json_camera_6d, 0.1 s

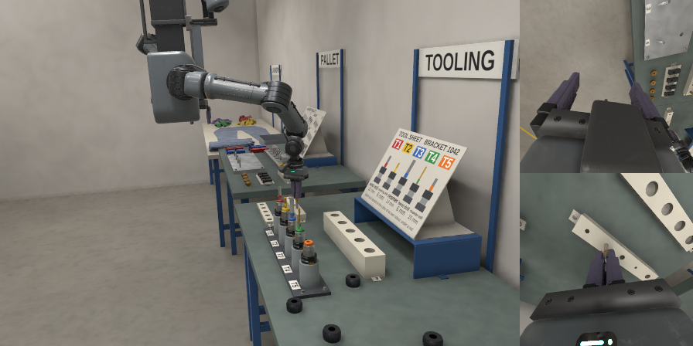R 157 93 1767, 6 97 24, -85 -8 52, 9. L -337 -290 2352, 5 97 25, 96 1 -26, 94. Base. Camera 1446, -5 -97 -25
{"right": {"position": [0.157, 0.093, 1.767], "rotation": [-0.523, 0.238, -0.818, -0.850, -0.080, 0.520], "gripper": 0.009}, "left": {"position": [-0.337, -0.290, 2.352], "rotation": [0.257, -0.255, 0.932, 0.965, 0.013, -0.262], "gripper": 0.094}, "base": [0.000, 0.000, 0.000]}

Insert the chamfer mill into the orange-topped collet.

{"right": {"position": [0.156, 0.073, 1.756], "rotation": [-0.524, 0.238, -0.818, -0.850, -0.082, 0.520], "gripper": 0.000}, "left": {"position": [-0.337, -0.290, 2.352], "rotation": [0.257, -0.255, 0.932, 0.965, 0.013, -0.262], "gripper": 0.094}, "base": [0.000, 0.000, 0.000]}
